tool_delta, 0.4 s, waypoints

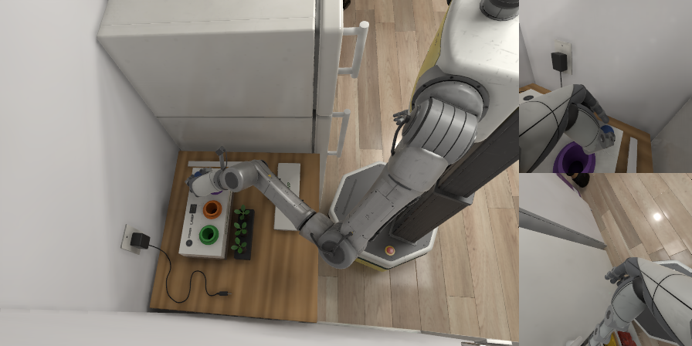R 403 1243 733, -95 29 -13, 17 81 56, 104, tips 9 -10 133, 25 112 135, 7 113 135, -11 113 131. L -345 1041 445, -37 71 59, 84 -1 54, 9, tips 16 -32 133, 17 -69 135, 7 -47 79, -11 -44 70. Base. Camera 2046, -12 92 39, 99 13 0

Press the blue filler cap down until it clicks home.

R500500500500500500500t500500500i500500500m500500500r500500500 L500500500500500500495t501496501i500506501m500500502r500500502 B500500500
